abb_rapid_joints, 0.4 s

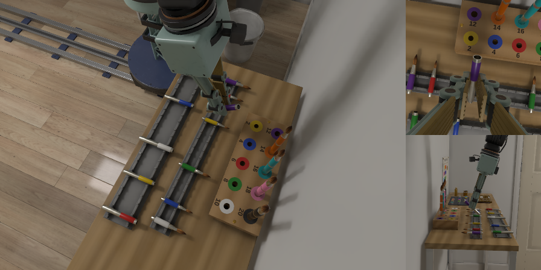R joints -37 41 114 41 19 90, 590 522 922, 1 28 -96, 100 -2 0, 12. Torso joints 164. Camera 882 596 1427, -36 -15 -92, -37 93 -1
MoveAbsJ [-37.5,41.1,113.8,41.5,19.3,89.8], vmax, fine, tool0;
g_MoveTo 12.0;
Set_torso [164.4];

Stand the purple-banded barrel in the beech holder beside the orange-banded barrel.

MoveAbsJ [-36.6,41.8,115.5,76.0,22.1,55.7], vmax, fine, tool0;
g_MoveTo 0.0;
